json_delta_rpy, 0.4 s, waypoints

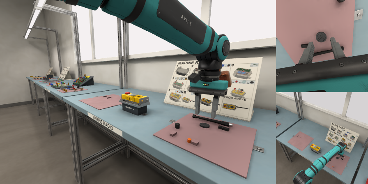R 755 -76 53, 0 1 -100, -7 100 1, 44. Camera 277 -254 216, 64 75 -18, 76 -65 -1

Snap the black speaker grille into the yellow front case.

{"arm": {"position": {"x": -0.1, "y": -1.2, "z": -37.0}, "rotation": {"roll": -0.5, "pitch": -0.1, "yaw": -0.4}}}
